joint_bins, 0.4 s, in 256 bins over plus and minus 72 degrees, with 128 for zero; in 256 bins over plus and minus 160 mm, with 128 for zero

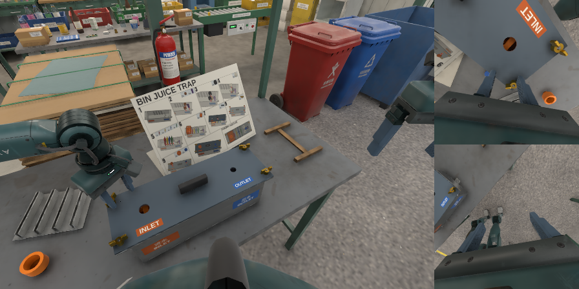R joints 97 72 -77 115 -80 107 46, 379 -329 317, 0 -1 -100, 0 -100 1, 96. L joints 83 63 -96 122 -99 81 120, 375 251 140, 0 -1 -100, -88 48 -1, 45. Torso joints 493. Base. Camera 111 2 575, 72 3 -69, 3 -100 0

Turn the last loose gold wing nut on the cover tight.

128 128 128 127 128 129 128 221 134 130 124 118 133 126 126 106 126 128 128 128
